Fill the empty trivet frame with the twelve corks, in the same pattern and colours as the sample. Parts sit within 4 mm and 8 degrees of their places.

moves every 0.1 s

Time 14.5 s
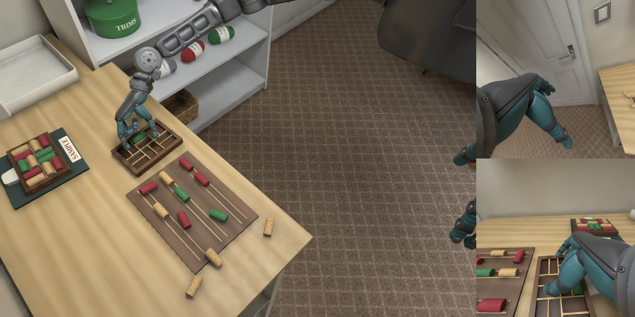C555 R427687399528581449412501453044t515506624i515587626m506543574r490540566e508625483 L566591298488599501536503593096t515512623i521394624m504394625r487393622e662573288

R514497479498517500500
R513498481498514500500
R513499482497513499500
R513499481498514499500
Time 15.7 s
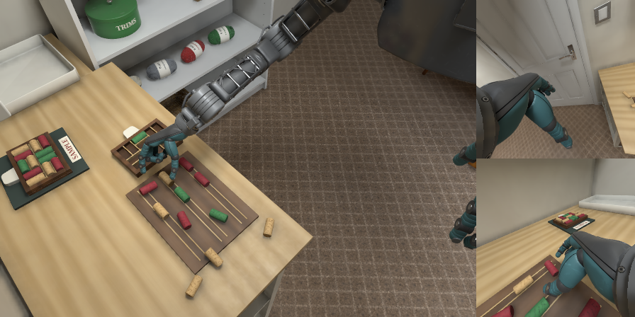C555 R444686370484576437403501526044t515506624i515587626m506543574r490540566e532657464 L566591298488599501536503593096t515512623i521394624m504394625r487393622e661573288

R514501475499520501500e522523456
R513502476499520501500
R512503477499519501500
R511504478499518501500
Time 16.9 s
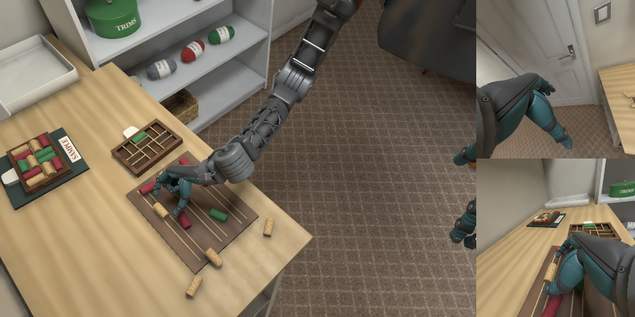C555 R451691351451573453432501573044t515506624i515587626m506543574r490540566e539666433 L566591298488599501536503593096t515512623i521394624m504394625r487393622e662573288

hold
hold
R499500501
hold
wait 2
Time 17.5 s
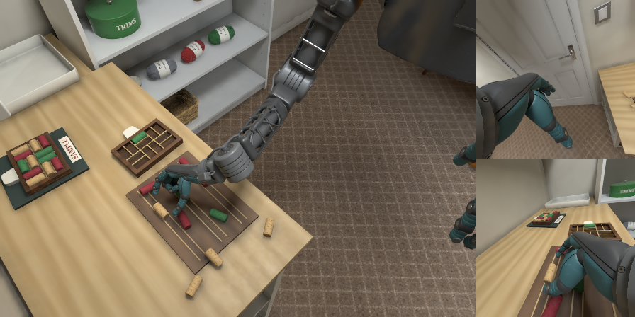C555 R450691352451573453431501573044t515506624i515587626m506543574r490540566e539666433 L566591298488599501536503593096t515512623i521394624m504394625r487393622e662573288

R497506499t500505500i500495500
R494512498500501500500
R493515496
R494514496500501500500t500504500i500495500
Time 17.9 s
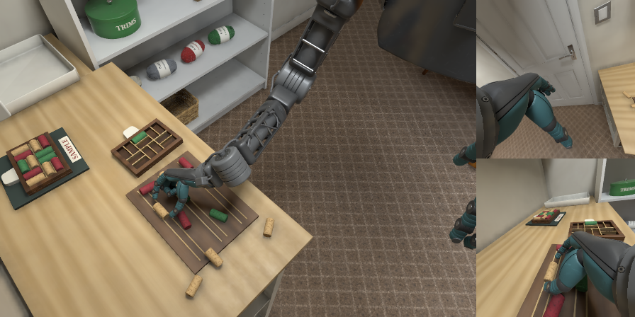C555 R448695351450573453432501573038t515510624i515583626m506543574r490540566e538665431 L566591298488599501536503593096t515512623i521394624m504394625r487393622e662573288

R495510496t500504500i500495500
R497506498i500495500
Rt500503500i499495500
R500501499t500504500i500495500
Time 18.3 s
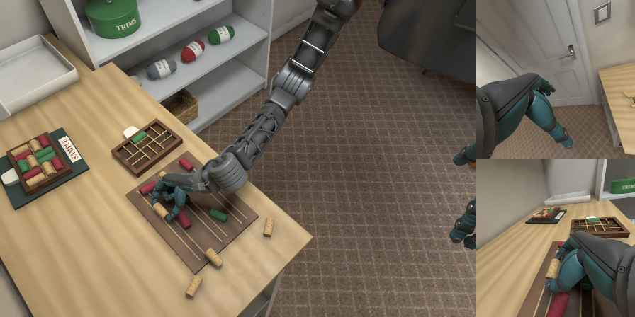C555 R447698350450573453433501574031t515514624i515576626m506543574r490540566e538665429 L566591298488599501536503593096t515512623i521394624m504394625r487393622e662573288

Rt500504500i500495500
Rt501500500i500499500
Rt500503499i500495499
R500499500501500500500t501508499i501491498m500500497r500500497
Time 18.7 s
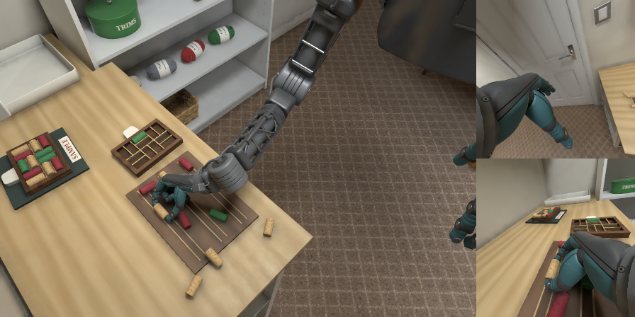C555 R447698350450573453432501574029t515515624i515574626m506543574r490540566e538665429 L566591298488599501536503593096t515512623i521394624m504394625r487393622e662573288

R499494500503500498500t500511499i501490498
R498488501505500495500i501490499m500500497r500500497
R496482505507497493500t501511499m500500497r500500497
R494480511508492492500m500500497
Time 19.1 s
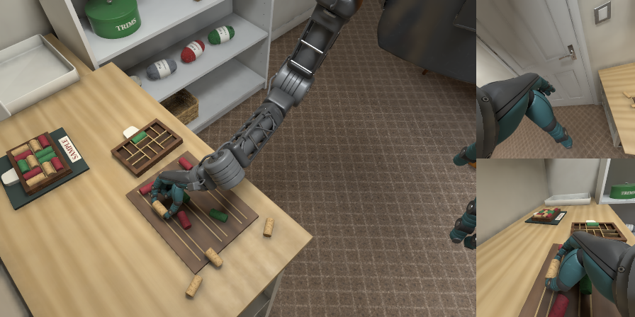C555 R447695350454578457432501573027t515516624i515573625m506543570r490540563e536664428 L566591298488599501536503593096t515512623i521394624m504394625r487393622e662573288

R492482517507487494500i501490498m500500497r500500497e484496523
R491488521505484496500
R490493523503482498500m500500497r500501497
R490494523502481499500
